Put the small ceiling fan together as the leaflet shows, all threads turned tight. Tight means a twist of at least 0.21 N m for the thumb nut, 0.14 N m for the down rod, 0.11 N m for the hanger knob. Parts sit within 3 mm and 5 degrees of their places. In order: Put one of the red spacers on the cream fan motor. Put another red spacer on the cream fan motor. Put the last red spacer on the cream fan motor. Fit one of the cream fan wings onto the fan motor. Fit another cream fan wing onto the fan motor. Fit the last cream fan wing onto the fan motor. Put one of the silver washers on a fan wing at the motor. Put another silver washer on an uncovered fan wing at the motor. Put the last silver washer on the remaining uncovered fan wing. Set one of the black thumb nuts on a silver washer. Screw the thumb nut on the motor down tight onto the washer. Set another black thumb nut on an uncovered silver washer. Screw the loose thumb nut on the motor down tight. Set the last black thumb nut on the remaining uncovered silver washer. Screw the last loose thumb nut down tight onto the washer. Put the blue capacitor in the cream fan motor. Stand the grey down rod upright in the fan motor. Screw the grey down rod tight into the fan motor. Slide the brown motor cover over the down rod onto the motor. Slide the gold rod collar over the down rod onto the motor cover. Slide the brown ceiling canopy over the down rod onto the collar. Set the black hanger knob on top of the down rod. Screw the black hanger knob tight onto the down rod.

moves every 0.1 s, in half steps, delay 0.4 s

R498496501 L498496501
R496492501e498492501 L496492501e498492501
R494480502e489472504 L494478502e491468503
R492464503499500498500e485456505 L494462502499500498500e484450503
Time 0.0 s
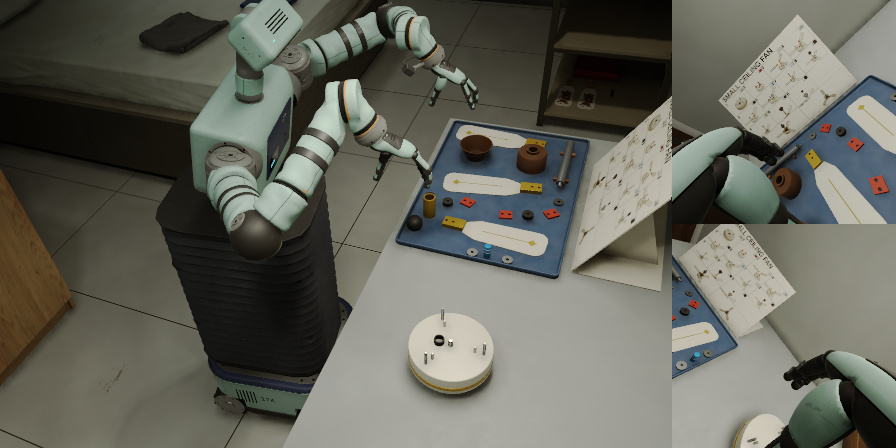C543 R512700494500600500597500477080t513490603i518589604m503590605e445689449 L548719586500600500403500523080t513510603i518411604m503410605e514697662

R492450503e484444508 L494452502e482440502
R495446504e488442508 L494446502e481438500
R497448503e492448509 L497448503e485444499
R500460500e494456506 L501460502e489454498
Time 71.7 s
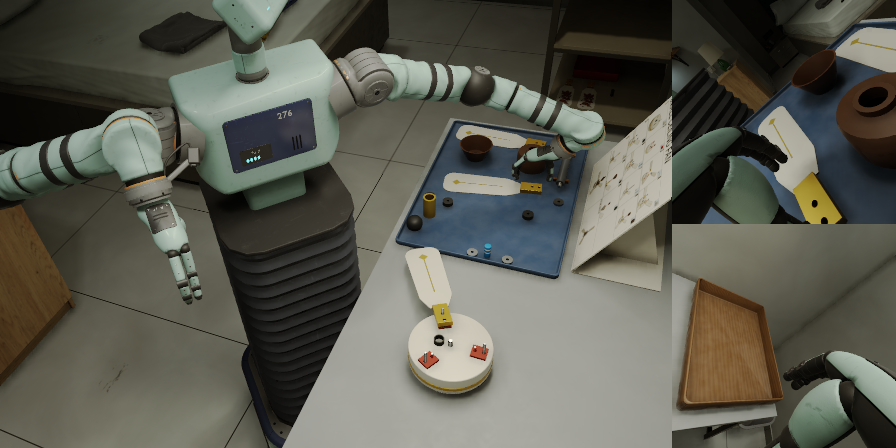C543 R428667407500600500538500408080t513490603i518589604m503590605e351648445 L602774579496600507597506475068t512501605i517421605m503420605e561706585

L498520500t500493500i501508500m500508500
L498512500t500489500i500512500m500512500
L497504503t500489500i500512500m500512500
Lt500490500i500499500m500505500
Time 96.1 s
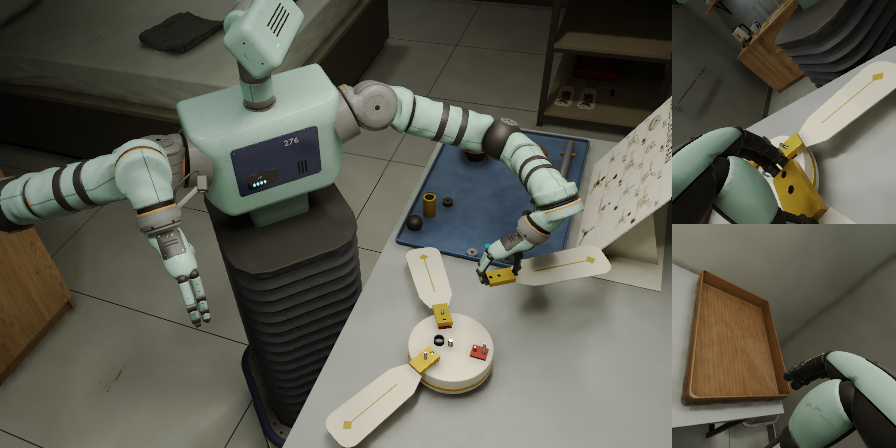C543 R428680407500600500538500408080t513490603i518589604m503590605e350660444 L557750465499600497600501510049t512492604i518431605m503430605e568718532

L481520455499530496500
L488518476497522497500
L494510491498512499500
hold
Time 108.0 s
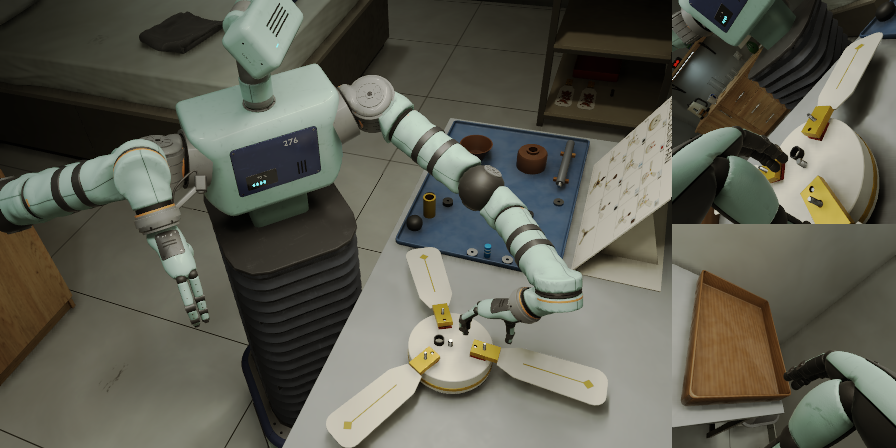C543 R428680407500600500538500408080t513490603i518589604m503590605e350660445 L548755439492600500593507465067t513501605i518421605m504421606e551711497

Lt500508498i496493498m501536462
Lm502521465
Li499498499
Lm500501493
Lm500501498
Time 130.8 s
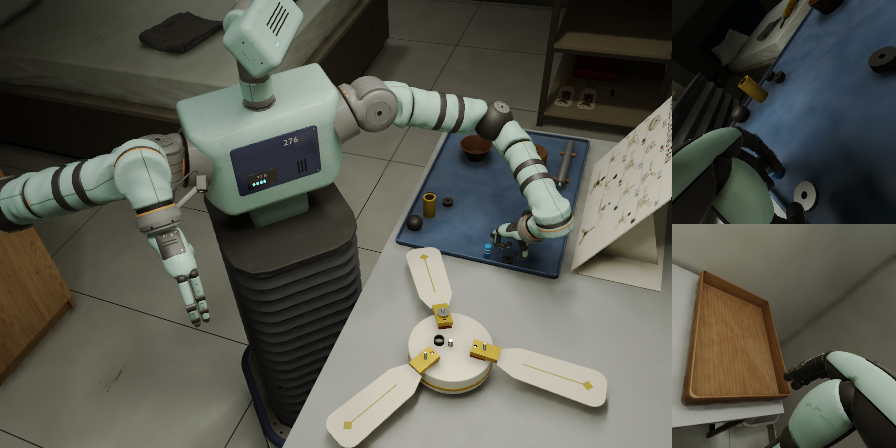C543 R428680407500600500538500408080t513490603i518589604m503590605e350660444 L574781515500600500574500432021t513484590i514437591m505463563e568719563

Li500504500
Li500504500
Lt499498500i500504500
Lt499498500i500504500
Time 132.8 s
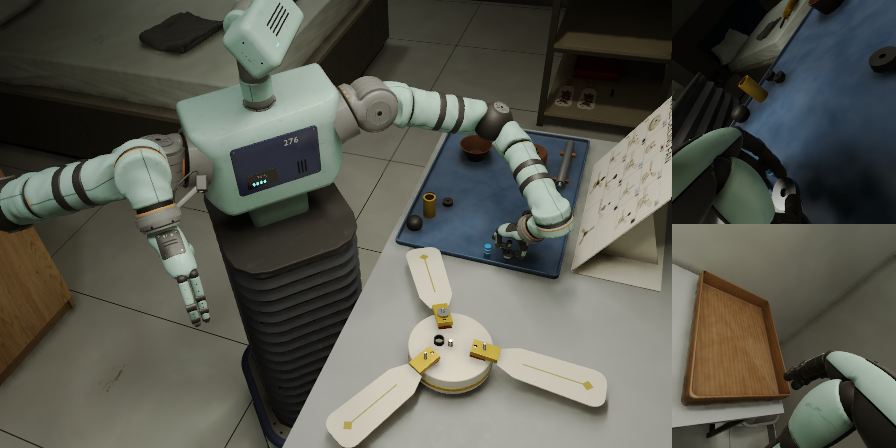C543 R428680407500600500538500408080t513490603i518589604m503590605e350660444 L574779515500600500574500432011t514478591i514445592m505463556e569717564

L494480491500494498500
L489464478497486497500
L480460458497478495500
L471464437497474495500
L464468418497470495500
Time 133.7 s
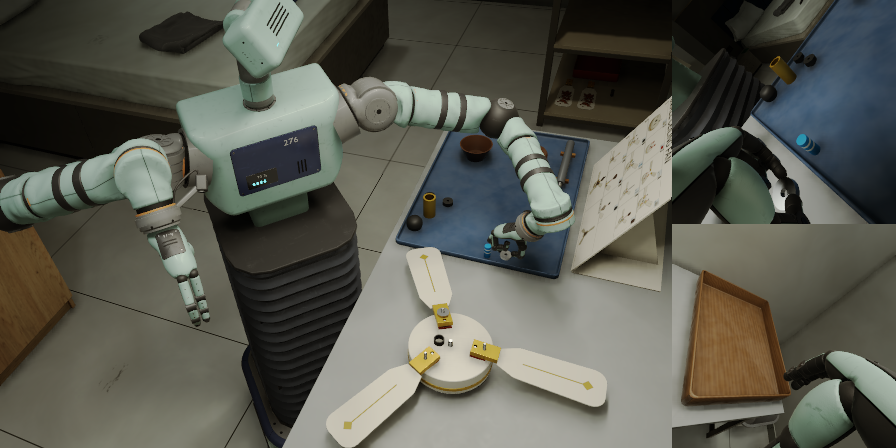C543 R428680407500600500538500408080t513490603i518589604m503590605e350660444 L568770501505600498586495449011t514478591i514445592m505463556e571714557

L461470394499468496500t500493497
L461472394500470498500i501507497m500500498
L461472394500470498500
L464476400498470499500
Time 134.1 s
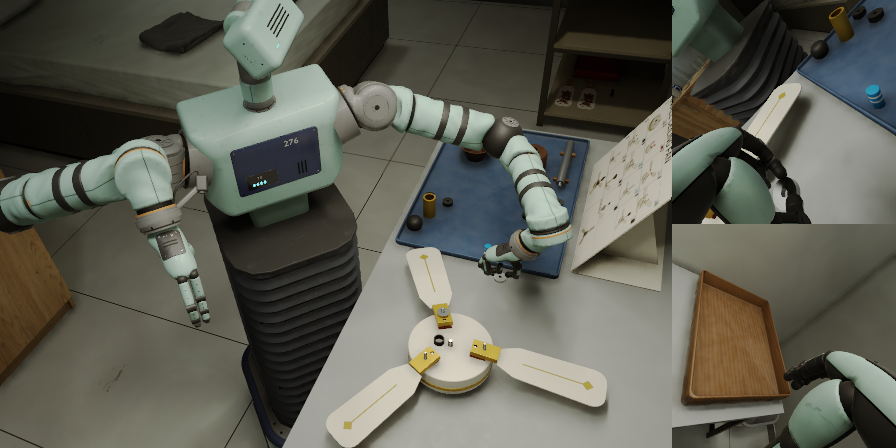C543 R428680407500600500538500408080t513490603i518589604m503590605e350660444 L560763478509600499595491472011t515478591i515445592m505463555e570716540

L466484409498472499500
L472496426498476499500
L479508443498480499500
L486518466498486499500
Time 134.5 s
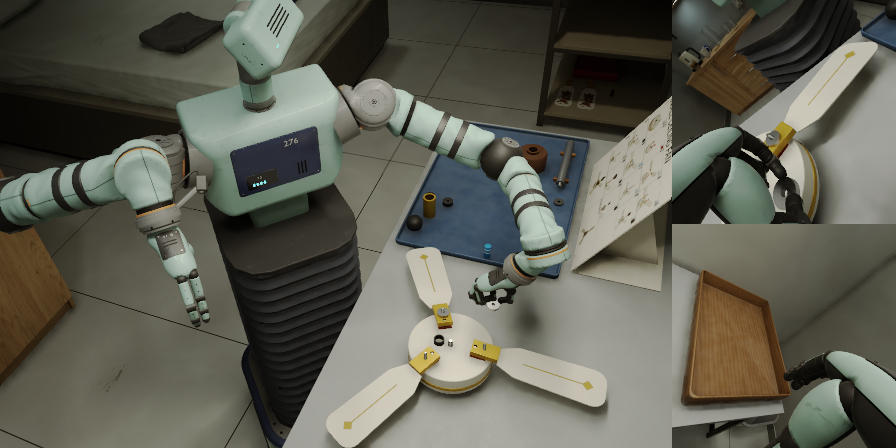C543 R428680407500600500538500408080t513490603i518589604m503590605e350660444 L552758454510599502599490494011t515478591i514445592m506463553e565716521

L494522485498490500500
L499512496t500494498i501506497
L500502502t500496499i501504498
Lt500497499m500500502
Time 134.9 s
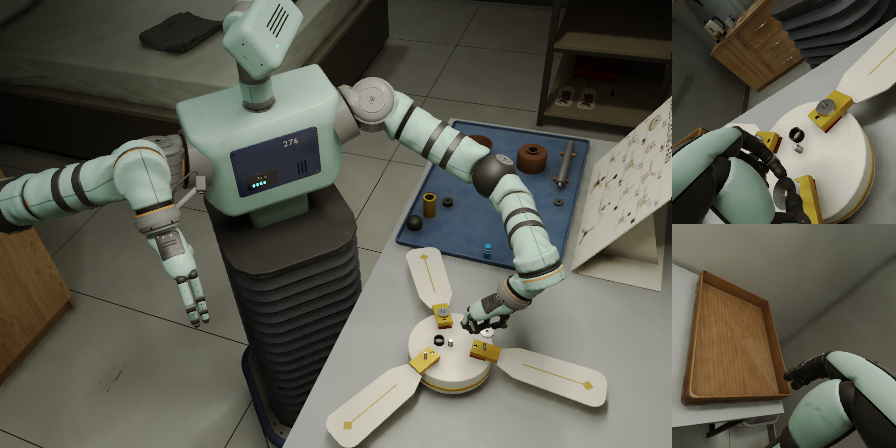C543 R428680407500600500538500408080t513490603i518589604m503590605e350660445 L547760441510599503599489509011t515478591i514445592m506463553e560717511

L499498502
Lm500500503
L500500502
L501502504
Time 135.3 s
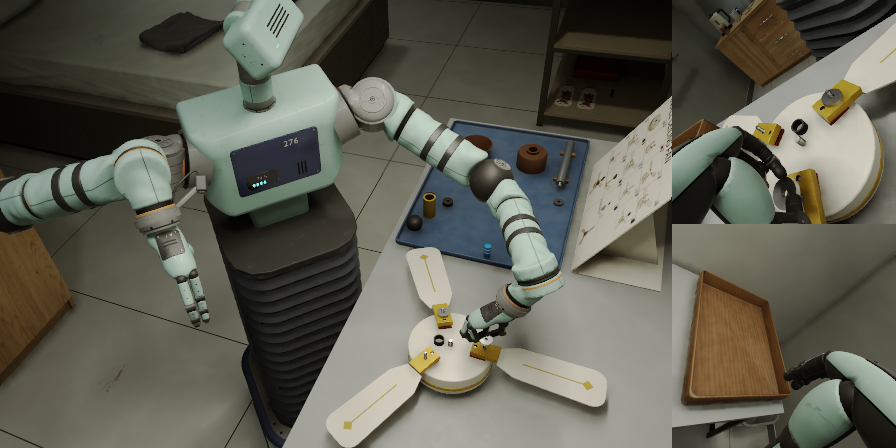C543 R428680407500600500538500408080t513490603i518589604m503590605e350660445 L547762440510599503599490511011t515478591i515445592m506463553e559718511

L499502504
L499502502
L498500500
L496500499
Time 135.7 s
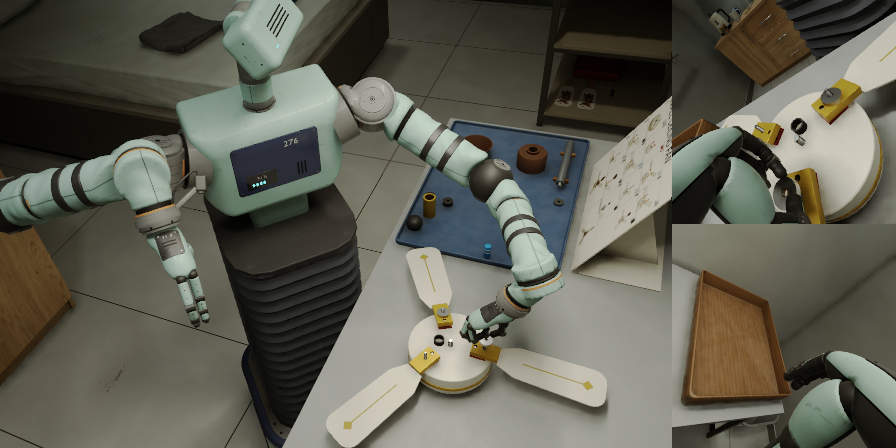C543 R428680407500600500538500408080t513490603i518589604m503590605e350660445 L547762440510599503599490511011t515478591i515446592m505463556e559719511

L496500501
L499500502
L500502502
L500502502
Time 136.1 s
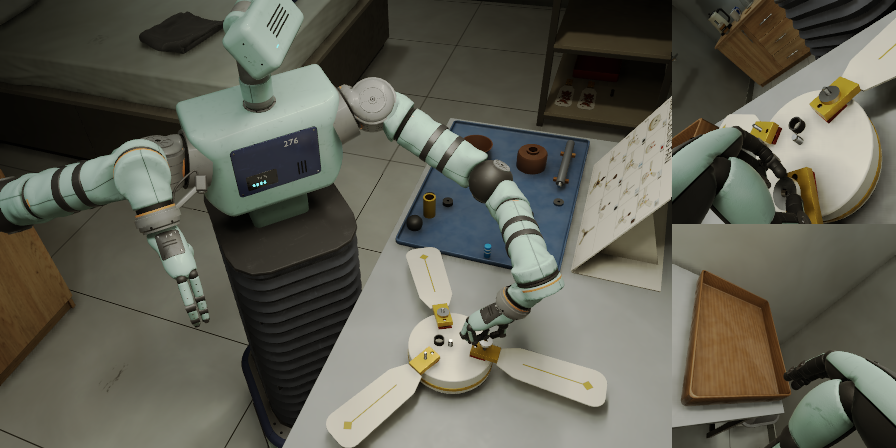C543 R428680407500600500538500408080t513490603i518589604m503590605e350660445 L547763440510599503599490511011t515478591i515446592m505463556e558719511

L500502502
L500502502
hold
hold
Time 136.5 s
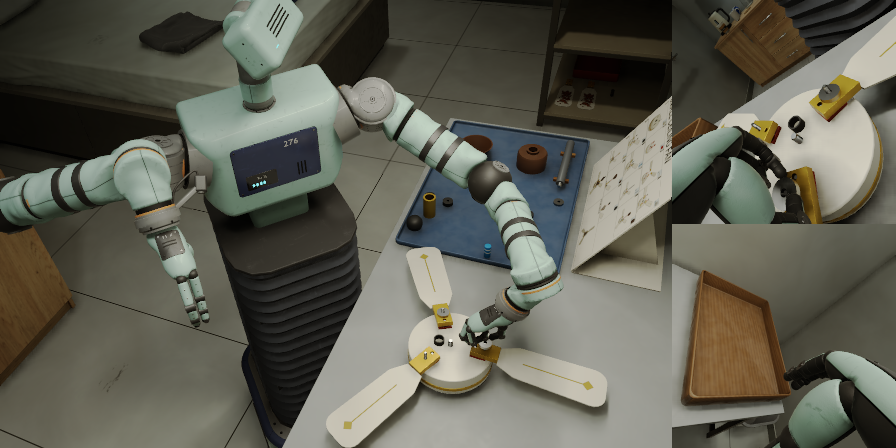C543 R428680407500600500538500408080t513490603i518589604m503590605e350660445 L547764440510599503599490511011t515478591i515446592m505463556e558720511

L499498504
hold
L500498502
hold
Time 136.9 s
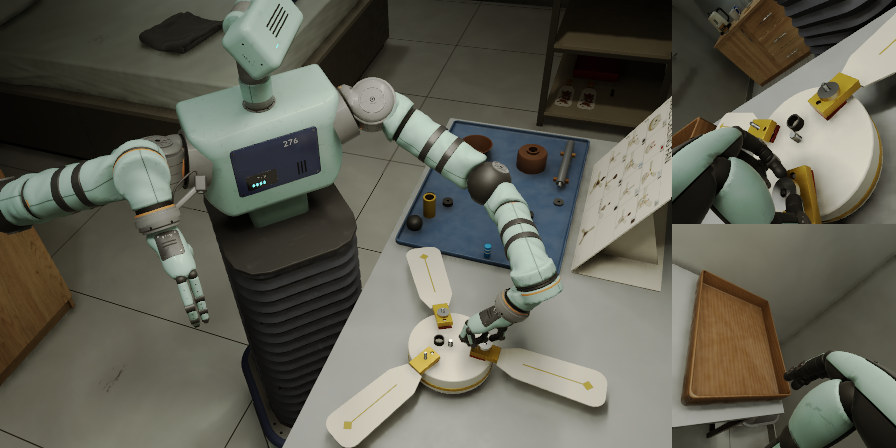C543 R428680407500600500538500408080t513490603i518589604m503590605e350660445 L547765440510599503599490511011t515478591i515446592m505463556e558720511

hold
hold
hold
hold
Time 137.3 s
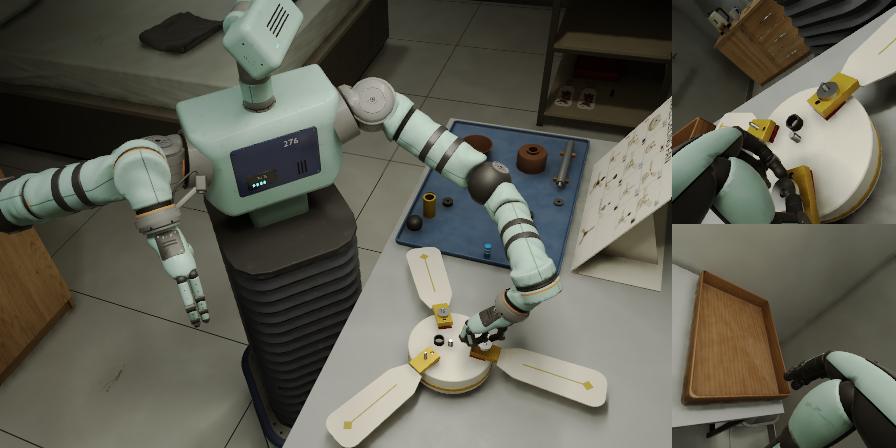C543 R428680407500600500538500408080t513490603i518589604m503590605e350660444 L547765440510599503599490511011t515478591i515446592m505463556e558720511

L501496504
hold
Lt501497499
Li500503499
hold
L500500502t501496498i500504498
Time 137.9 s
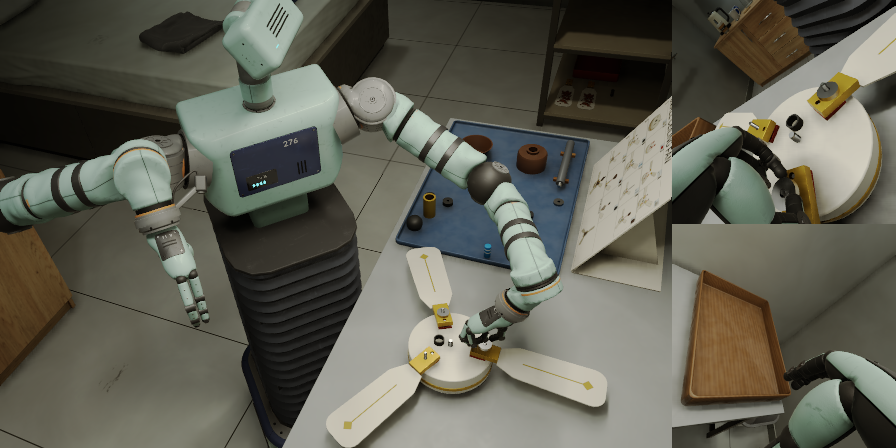C543 R428680407500600500538500408080t513490603i518589604m503590605e350660444 L547765440510599503599490511011t515478591i515445592m505463556e558720511

L500504502t500497499i500503499
L500506502
L500504502
L500502502
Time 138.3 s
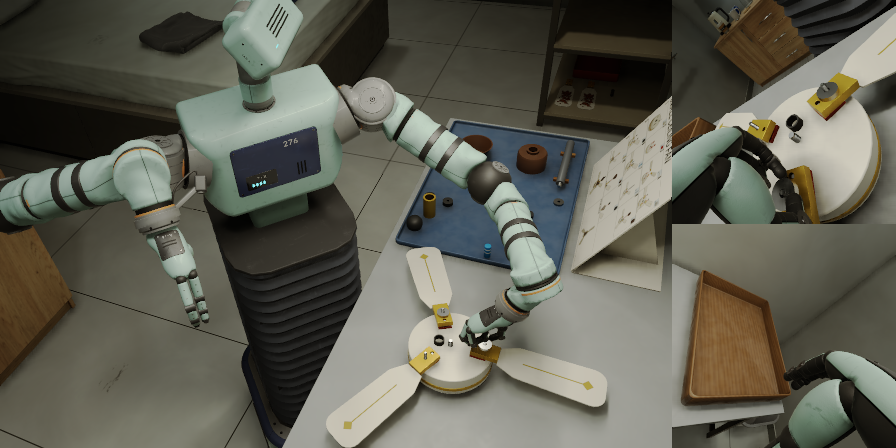C543 R428680407500600500538500408080t513490603i518589604m503590605e350660445 L547765440510599503599490511011t515477591i514445592m505463556e558720511

hold
hold
hold
Lt500499499i500502499
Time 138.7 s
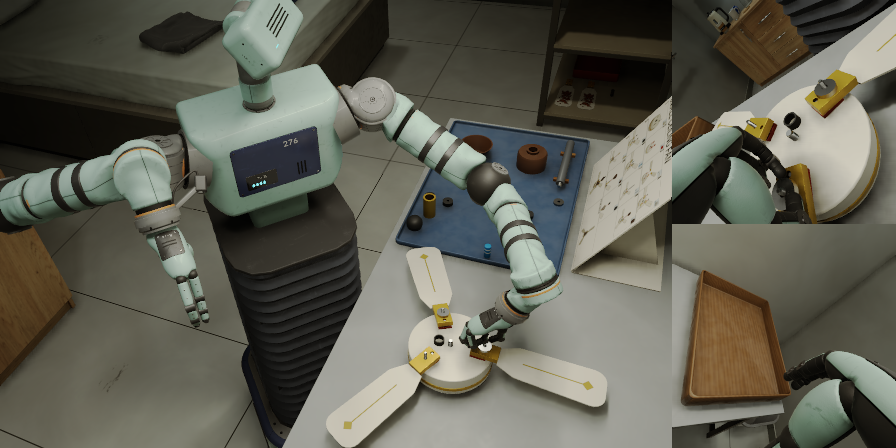C543 R428680407500600500538500408080t513490603i518589604m503590605e350660444 L547766440510599503599490511011t516477591i514445592m505463556e558721511

Lt499500500i500501500
Lt500501500i500499500
Lt500502500i500498500
Lt500503500i500497500
Lt500504500i500496500
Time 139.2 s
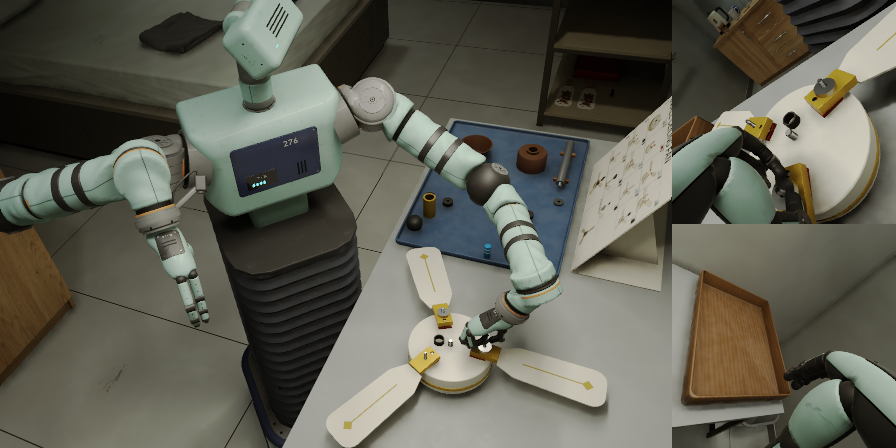C543 R428680407500600500538500408080t513490603i518589604m503590605e350660444 L547767440510599503599490511011t515477591i514445592m505463556e557721511

Lt499508500i499492499m500501503
Lt498506500m500501504
Lm500500505
Lm500500504
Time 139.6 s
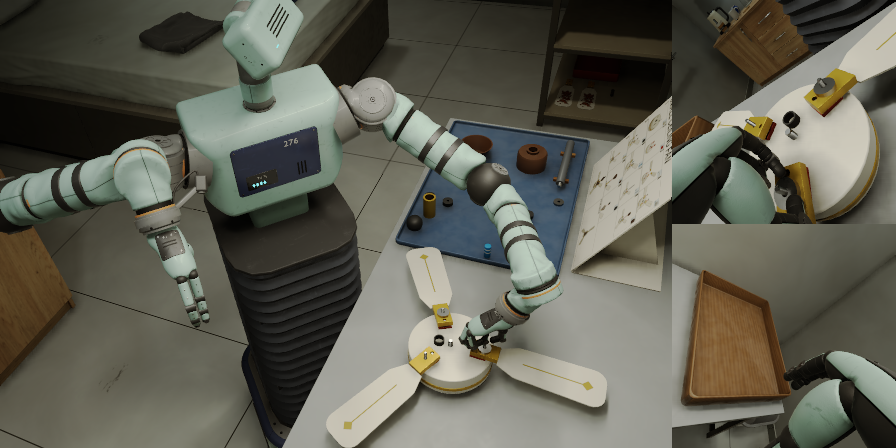C543 R428680407500600500538500408080t513490603i518589604m503590605e350660444 L547767440510599503599490511015t515480591i514442592m505463556e557721511

hold
hold
hold
hold
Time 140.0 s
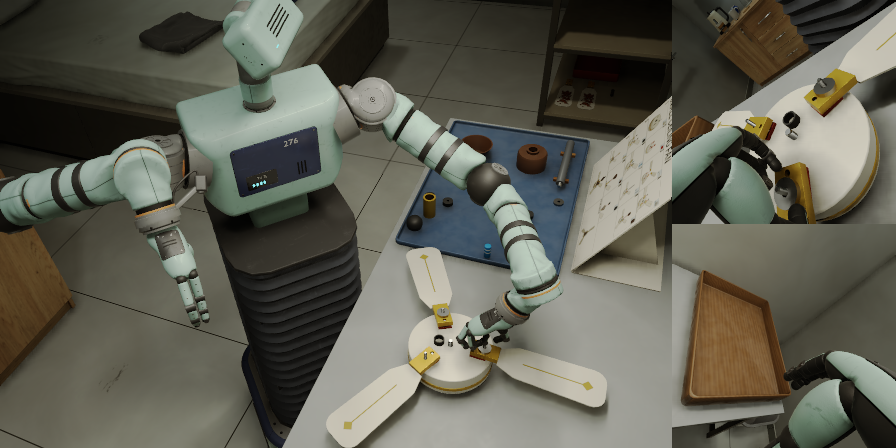C543 R428680407500600500538500408080t513490603i518589604m503590605e350660445 L547767440510599503599490511024t514486591i513435591m505463561e558721511

L499492502
L499486502
L499478502
L499472502
L505470511500494500500
L515466527500484500500
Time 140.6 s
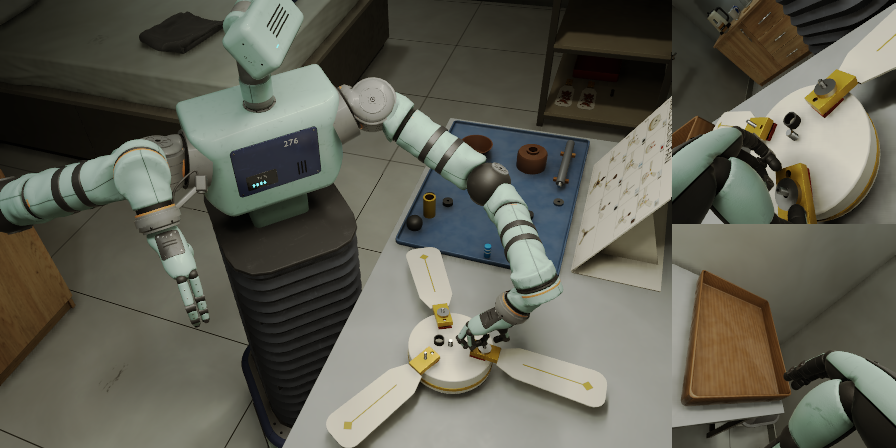C543 R428680407500600500538500408080t513490603i518589604m503590605e350660445 L547766440510599503599490511024t513486591i513435591m505463562e558720511

L526470549499474502500
L537482571499468502500e535504586
L550492589499466502500e532504603
L557500602499466504500
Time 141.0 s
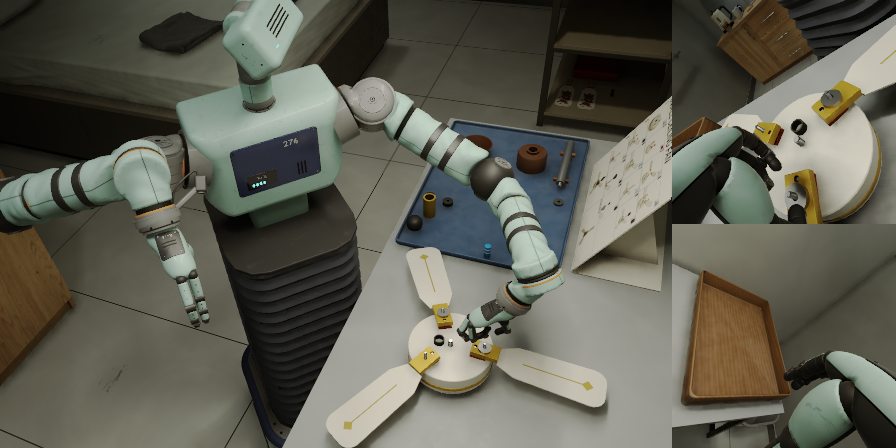C543 R428680407500600500538500408080t513490603i518589604m503590605e350660445 L549759443510599503598490517024t513486591i513435591m505463562e561718515

L558504606499464504500
L558506606499464504500
L558508606499464502500
L558508606499464502500
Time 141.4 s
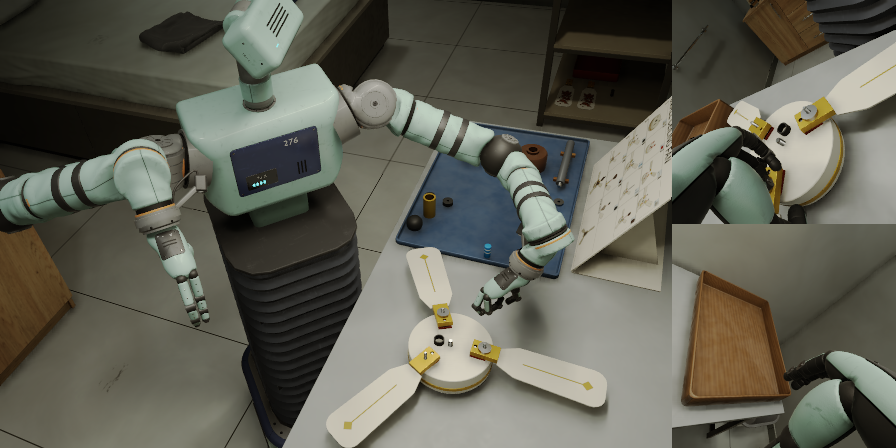C543 R428680407500600500538500408080t513490603i518589604m503590605e350660445 L559758461507600504591492542024t513486591i513435591m505463562e569718538

L558510608500464502500e485474604
L558512608500464502500e477482596
L558514608500464502500
L558514608499464502500
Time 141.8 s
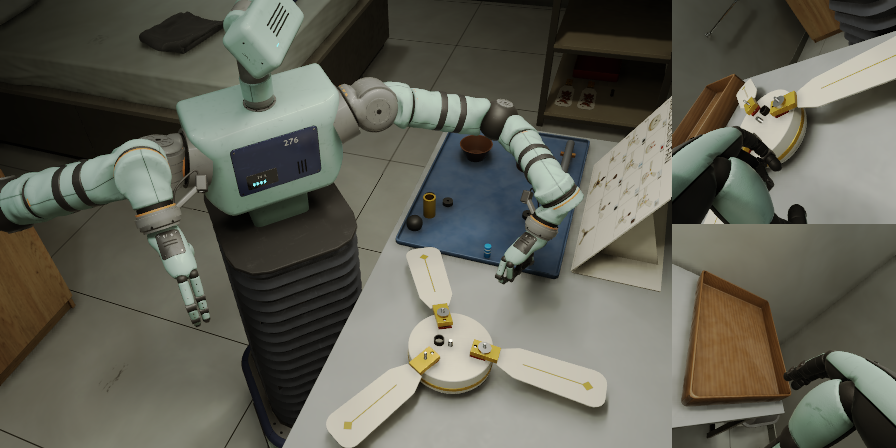C543 R428680407500600500538500408080t513490603i518589604m503590605e350660444 L572759484504600503576495565024t513486591i513435591m505463562e570712566

L556514606499462502500
L556516608500462500500
L556516608500462500500
L556518608500460500500
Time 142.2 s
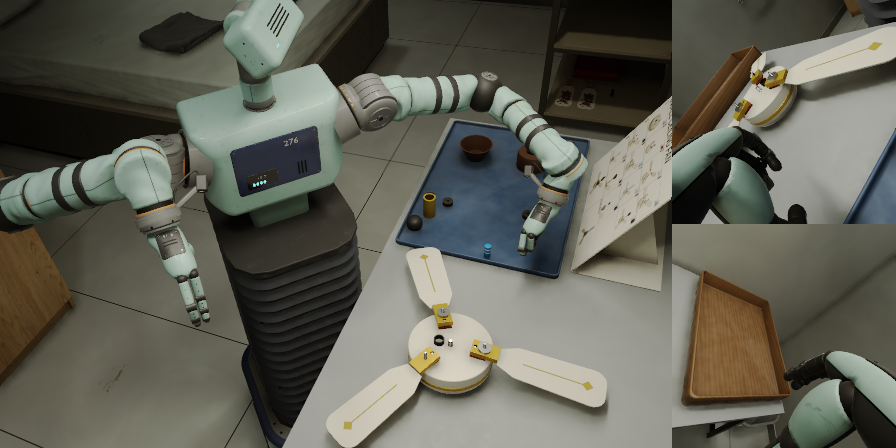C543 R428680407500600500538500408080t513490603i518589604m503590605e350660444 L585762507501600502555498584024t513486591i513435591m505463562e564709586

L555520610500460500500
L554522608500460500500
L551524605500460500500
L548526598500460500500
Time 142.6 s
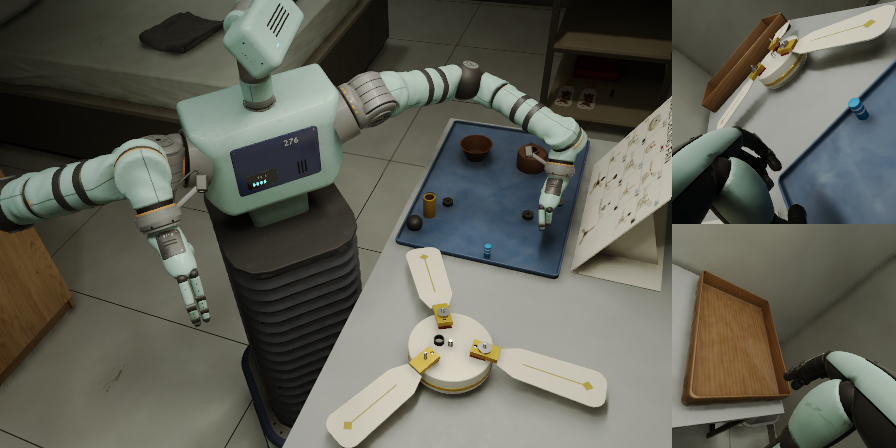C543 R428680407500600500538500408080t513490603i518589604m503590605e350660444 L598766530500600501528499596024t513486591i513435591m505463562e555710600

L539528585500464500500
L529530569500470500500
L520528549502476500500
L511528528502482500500
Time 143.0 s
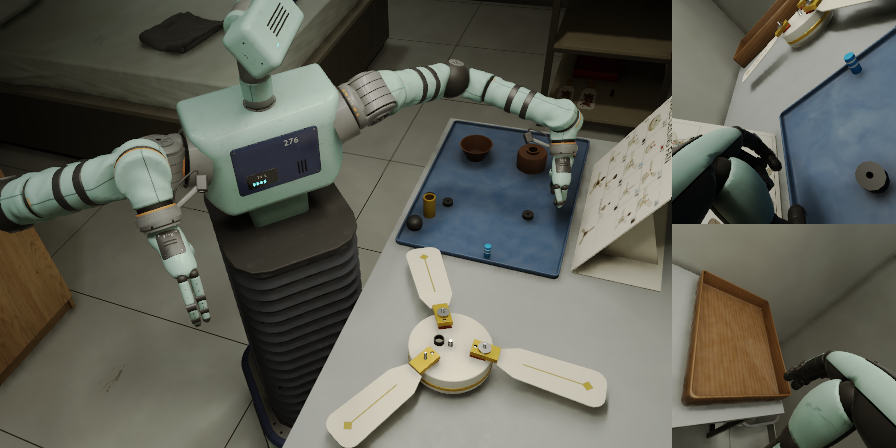C543 R428680407500600500538500408080t513490603i518589604m503590605e350660444 L610771553500600500498500600024t513486591i513435591m505463562e548713606

L503520514500488500500
L499508506
hold
hold
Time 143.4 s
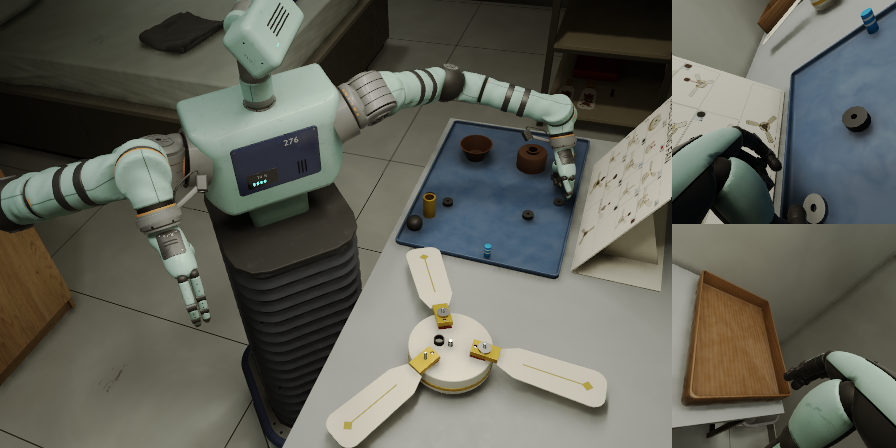C543 R428680407500600500538500408080t513490603i518589604m503590605e350660444 L616777564500600500480500598024t513486591i513435591m505463562e546716606

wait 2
L496496501
L496496499
hold
L496496501
hold
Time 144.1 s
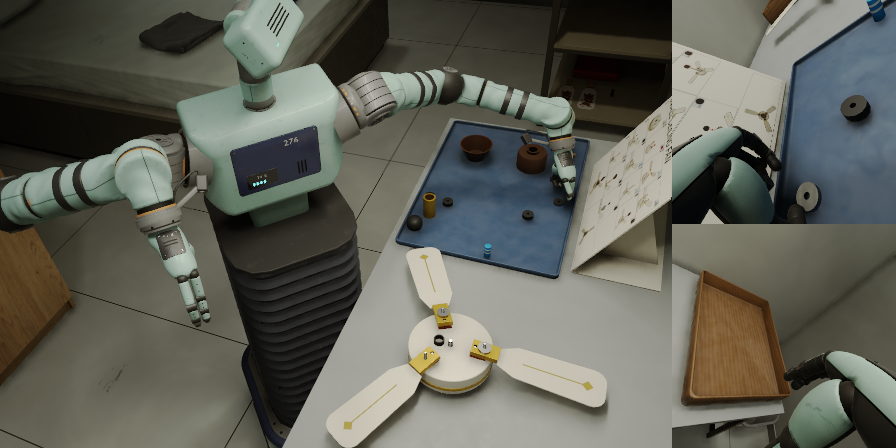C543 R428680407500600500538500408080t513490603i518589604m503590605e350660444 L616779565499600500477500597024t513486591i513435591m505463562e546717606

hold
L499510502
L501522504501500498500
L500526502
L499524502t500497500i500503500
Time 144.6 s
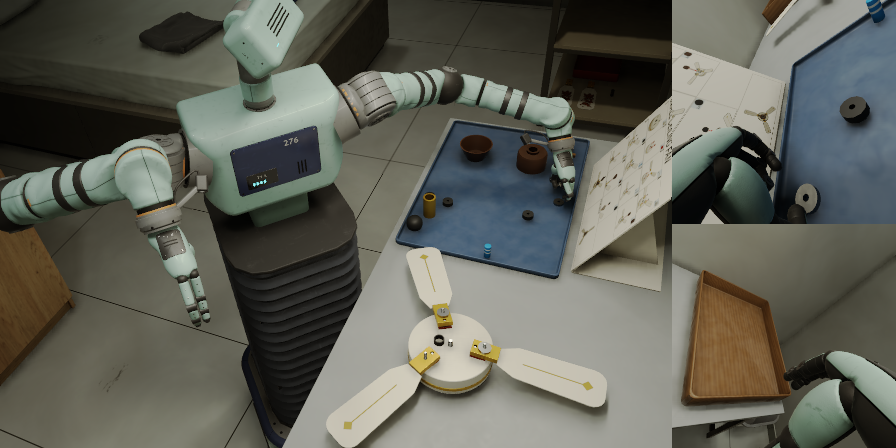C543 R428680407500600500538500408080t513490603i518589604m503590605e350660444 L616779564499600500477500597024t513486591i513435591m505463562e546717606

L498518500t501495500i501505500
L498512500
L498504500i500505500
Li500505501
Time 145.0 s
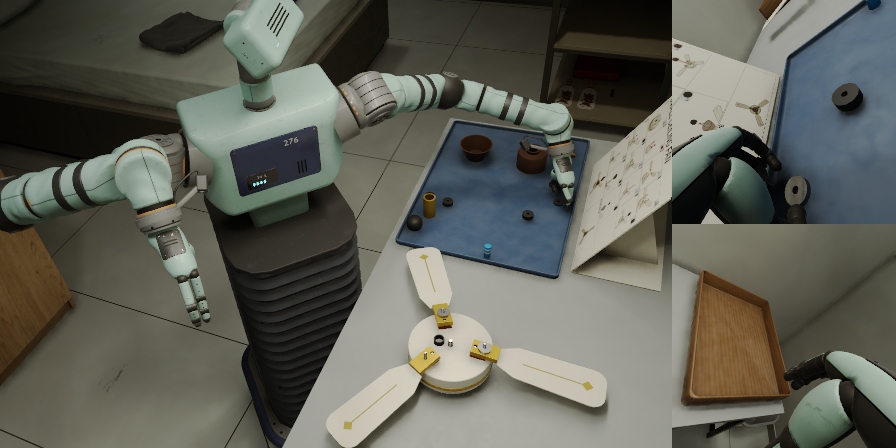C543 R428680407500600500538500408080t513490603i518589604m503590605e350660444 L616785565500600500477500597023t513486591i513436591m505463562e546721604

Lt500499500
Lt500498500i501505500
Lt500497500i501505500
Lt500496500i501506500
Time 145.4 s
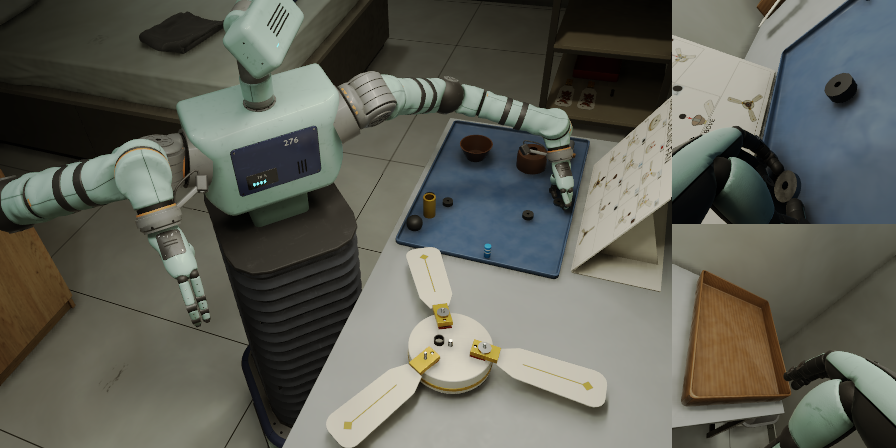C543 R428680407500600500538500408080t513490603i518589604m503590605e350660444 L616787565500600500477500597016t514481591i514442591m505463562e546722603

Lt500500499i500501499
Lt500497499i500503498m500500499
Lt501495498i501505497m500500497
Lt501494498
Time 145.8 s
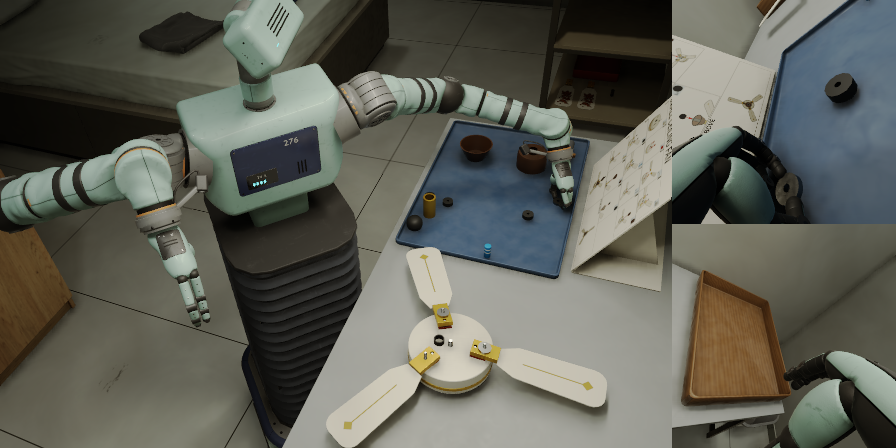C543 R428680407500600500538500408080t513490603i518589604m503590605e350660444 L616787565500600500477500597012t514479591i515446592m505463562e546722603

L496492501t500493498i501507497m500500497
L496486501t500494498m500500497
L498480500i501508497
L499476502m500500497
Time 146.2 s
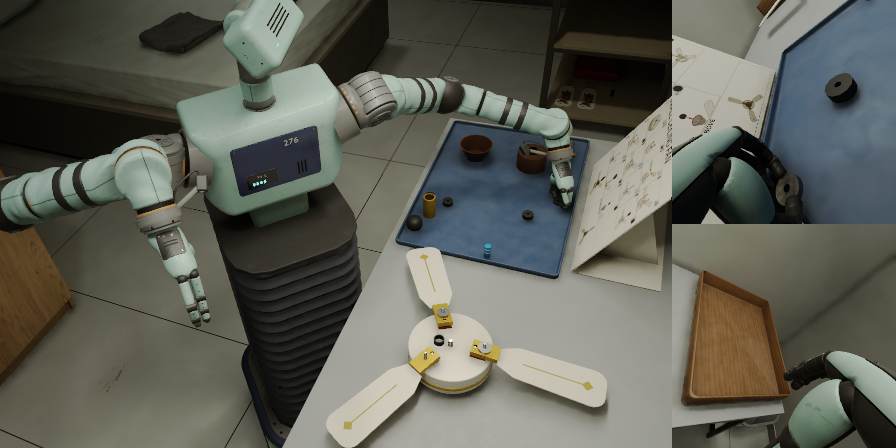C543 R428680407500600500538500408080t513490603i518589604m503590605e350660444 L616787565500600500477500597011t515478591i515446592m506463560e546722603

L499472502
L498470500
L496472501500502500500m500500498
L496478501
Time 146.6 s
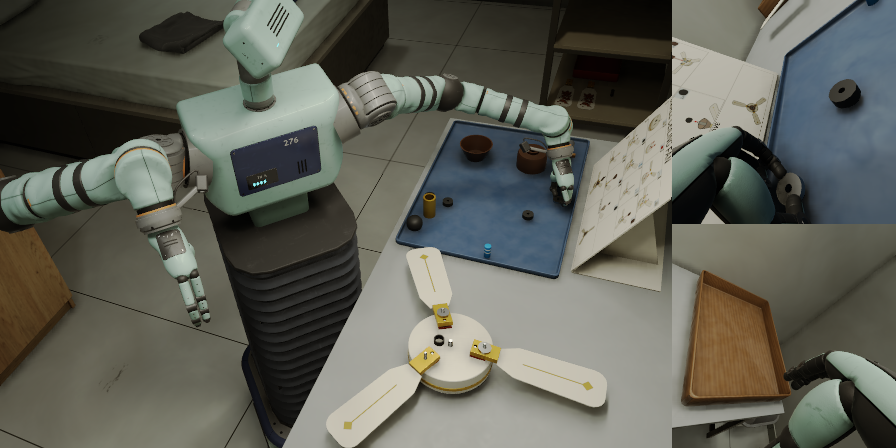C543 R428680407500600500538500408080t513490603i518589604m503590605e350660444 L616784565500600500477500597011t515478591i515446592m506463557e546720605

L498486500
Lm500499499
hold
hold
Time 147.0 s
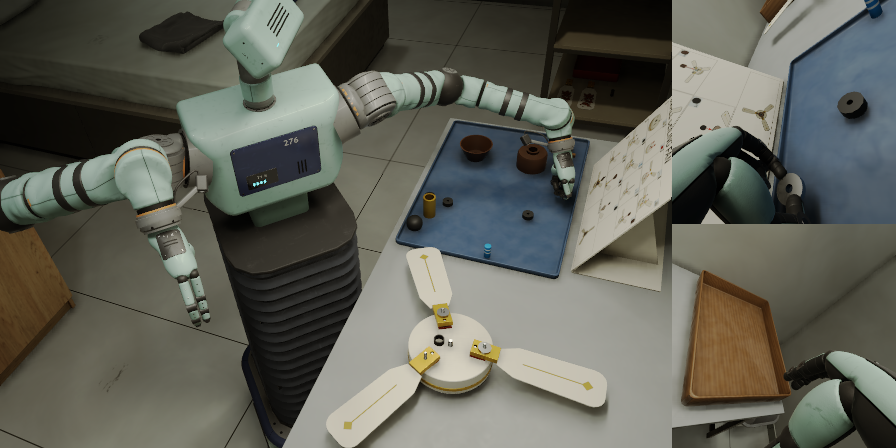C543 R428680407500600500538500408080t513490603i518589604m503590605e350660444 L616779565500600500478500598011t515478591i515446592m506463554e546717606

L491476488500510500500
L483458473500520500500
L470456452500528502500e511468502
L456460428502532501500e518472496
L446464410502536501500e520478489
